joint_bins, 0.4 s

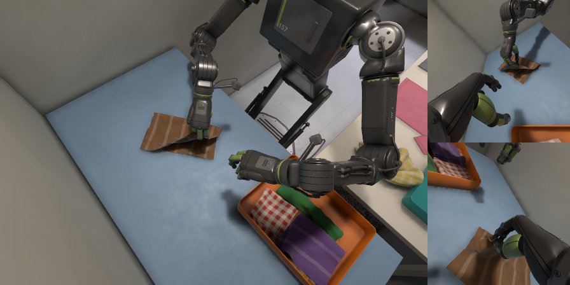R joints 35 18 -45 107 32 -79 13, 466 -7 97, 2 1 -100, 75 66 2, 0, tips 16 45 122, 24 57 125, 6 57 124, -10 43 56, -22 42 51. L joints 41 44 -23 97 87 -84 -40, 487 216 201, 4 -13 -99, -34 93 -14, 63, tips 15 -8 124, 23 -86 125, 7 -86 125, -10 -40 66, -21 -39 60. Torso joints 439. Base. Camera 745 315 830, -34 -32 -88, -76 65 5

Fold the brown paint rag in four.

128 132 130 134 131 125 129 0 128 128 128 128 128 128 128 128 128 128 128 128 128 128 128 128 128 128 128 128 128 128 168 128 128 128 128 128 128 128 128 128 128 128 128 128 128 128 128 128 128 128
